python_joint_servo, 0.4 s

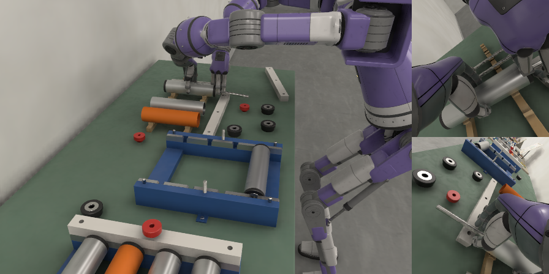R joints 125 32 -113 96 -62 38 135, 488 -3 845, 2 0 -100, -4 100 -1, 21, tips 15 29 124, 23 65 125, 6 65 125, -10 40 63. L joints 121 13 -114 52 143 -55 -72, 606 -5 845, -1 0 -100, 1 100 0, 42, tips 15 -16 125, 21 -73 125, 4 -73 125, -12 -74 121. Torso joints 371. Base. Camera 299 1169 1345, 18 -84 -51, -98 -21 1
right.servo_j([2.184, 0.553, -1.974, 1.678, -1.084, 0.671, 2.352])
right.gripper.move(0.021)
right.move_thumb(0.015, 0.029, 0.124)
right.move_index(0.023, 0.065, 0.125)
right.move_middle(0.006, 0.065, 0.125)
right.move_ring(-0.010, 0.040, 0.063)
left.servo_j([2.114, 0.235, -1.991, 0.913, 2.496, -0.958, -1.253])
left.gripper.move(0.042)
left.move_thumb(0.015, -0.016, 0.125)
left.move_index(0.021, -0.073, 0.125)
left.move_middle(0.004, -0.073, 0.125)
left.move_ring(-0.012, -0.074, 0.121)
torso.move(0.371)
base.move(0.000, 0.000, 0.000)

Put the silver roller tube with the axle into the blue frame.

right.servo_j([2.275, 0.595, -2.109, 1.947, -1.264, 0.507, 2.608])
right.move_thumb(0.015, 0.029, 0.125)
right.move_index(0.024, 0.065, 0.126)
right.move_middle(0.006, 0.064, 0.125)
right.move_ring(-0.010, 0.040, 0.065)
left.servo_j([2.113, 0.235, -1.991, 0.911, 2.497, -0.958, -1.254])
left.gripper.move(0.027)
left.move_thumb(0.017, -0.041, 0.120)
left.move_index(0.021, -0.060, 0.123)
left.move_middle(0.005, -0.067, 0.123)
left.move_ring(-0.012, -0.072, 0.121)
